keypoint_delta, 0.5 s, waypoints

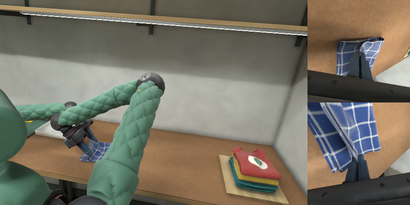R -293 634 907, 64 77 -3, 76 -64 -14, 2. L -304 629 1031, 62 77 -16, 77 -64 -9, 2. Base. Camera 680, 3 35 94, 100 -7 0

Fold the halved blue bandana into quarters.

R494515501504497498497503500 L492519502499500499506495498
